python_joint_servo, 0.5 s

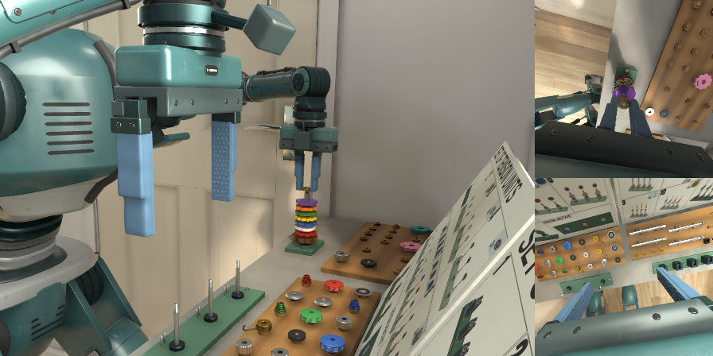R joints 89 43 -62 116 -78 115 -105, 379 -174 235, 0 0 -100, 0 -100 0, 110. L joints 70 98 -64 130 97 -94 -57, 291 393 138, -1 0 -100, 100 0 -1, 20. Torso joints 324. Base. Camera 589 -485 326, -40 90 -19, 91 41 2
right.servo_j([1.549, 0.758, -1.079, 2.017, -1.367, 2.004, -1.841])
right.gripper.move(0.110)
left.servo_j([1.225, 1.708, -1.112, 2.265, 1.687, -1.633, -1.001])
left.gripper.move(0.020)
torso.move(0.324)
base.move(0.000, 0.000, 0.000)

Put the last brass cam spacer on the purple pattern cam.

left.servo_j([1.205, 1.712, -1.133, 2.269, 1.663, -1.598, -1.003])
left.gripper.move(0.009)
